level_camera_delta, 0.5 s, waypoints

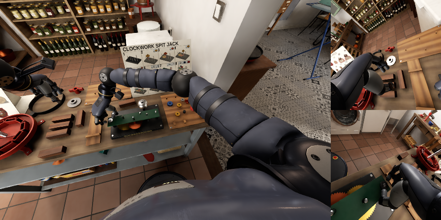R -278 500 289, 9 99 -5, -73 3 -69, 16, tips 17 25 107, 17 67 108, 6 45 64, -10 43 57, -22 42 52. L -449 358 321, 0 100 1, 55 1 -83, 37, tips 15 -21 124, 23 -73 125, 6 -73 125, -10 -41 66, -21 -39 59. Base. Camera 1403, 0 82 58, 100 0 0

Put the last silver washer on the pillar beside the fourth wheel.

R503473501500500500503t500498499i500504499m500499509r501496507l500498505 L500500500500500500501t500500500i500500500m500500500r500500500l500500500 B500500500
